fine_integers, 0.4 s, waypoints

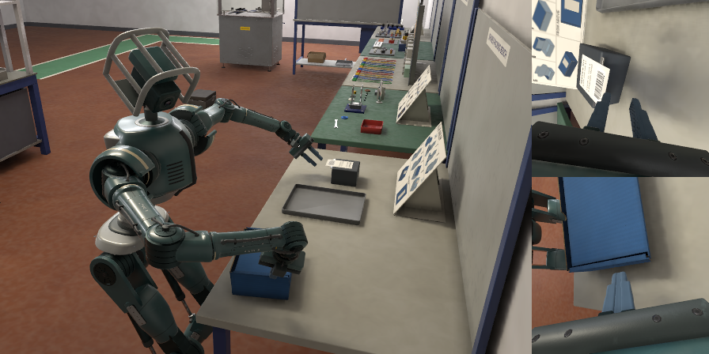R 475 -191 111, -32 39 -86, 94 22 -25, 0. L 423 715 77, 77 1 -63, -63 -1 -77, 31. Base. Camera 748 -1228 903, -25 87 -42, 96 28 1
47533,-19099,11120,-16909,-20015,-1297,0,42349,71510,7674,-17083,16792,-7977,3053,0,0,0

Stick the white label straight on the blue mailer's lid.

47533,-19101,11090,-16908,-20012,-1295,0,44918,71640,8973,-17077,16793,-7979,3053,-3,-1,0
